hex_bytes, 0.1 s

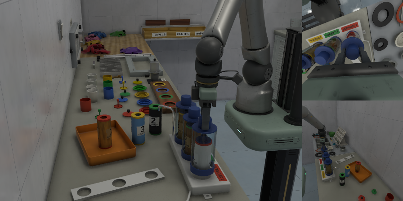R 165 437 918, 0 100 0, -7 0 -100, 41. Base. Camera 660, 0 37 93, 100 0 0

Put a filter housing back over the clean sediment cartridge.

8007FF82D8017FF90EB6D800800800
